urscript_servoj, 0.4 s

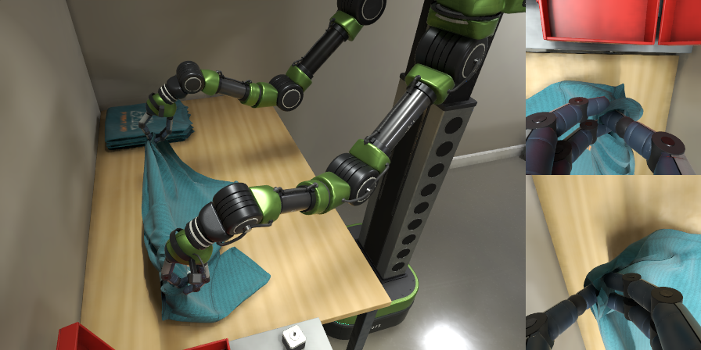R joints -9 39 78 -11 -61 -166, 800 -137 1035, 28 0 -96, -96 7 -28, 2, tips 0 -20 143, 12 -1 145, -12 -1 145. L joints 21 44 69 23 -61 153, 792 439 1035, 27 0 -96, 96 -7 27, 0, tips 0 -4 142, 12 -12 143, -12 -5 146. Torso joints 639. Base. Camera 759 920 1716, -22 -74 -64, -96 28 1
servoj([-0.1512, 0.6849, 1.3540, -0.1991, -1.0719, -2.9051]) # right
rq_move(251) # right
set_thumb([0.000, -0.020, 0.143]) # right
set_index([0.012, -0.001, 0.145]) # right
set_middle([-0.012, -0.001, 0.145]) # right
servoj([0.3685, 0.7638, 1.2099, 0.3962, -1.0712, 2.6730]) # left
rq_move(255) # left
set_thumb([0.000, -0.004, 0.142]) # left
set_index([0.012, -0.012, 0.143]) # left
set_middle([-0.012, -0.005, 0.146]) # left
set_torso([0.639])
set_base([0.000, 0.000, 0.0000])

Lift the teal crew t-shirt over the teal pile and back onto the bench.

servoj([-0.1525, 0.6777, 1.3738, -0.2008, -1.0809, -2.9060]) # right
rq_move(255) # right
set_thumb([0.000, 0.008, 0.128]) # right
set_index([0.012, -0.022, 0.131]) # right
set_middle([-0.012, -0.023, 0.131]) # right
servoj([0.3711, 0.7559, 1.2302, 0.3966, -1.0805, 2.6760]) # left
set_thumb([0.000, -0.029, 0.123]) # left
set_index([0.012, 0.001, 0.137]) # left
set_middle([-0.012, 0.022, 0.131]) # left
set_base([0.023, 0.000, -0.0004])
